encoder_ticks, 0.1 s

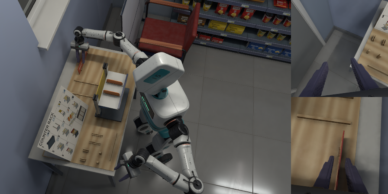R joints 30 75 -24 49 -83 87 -90, 394 -643 77, 19 31 -93, 82 -57 -3, 30. L joints 126 76 -105 132 -96 82 57, 440 304 289, 50 1 -86, 1 -100 0, 60. Torso joints 385. Base. Camera 490 534 1792, -23 -37 -90, -91 40 7
2384,2904,1773,2604,1108,3043,1026,30,3477,2911,850,3546,957,2981,2692,60,385,0,0,2048

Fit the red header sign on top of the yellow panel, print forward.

2384,2904,1773,2603,1108,3043,1025,0,3478,2911,850,3546,957,2981,2692,60,385,0,0,2048
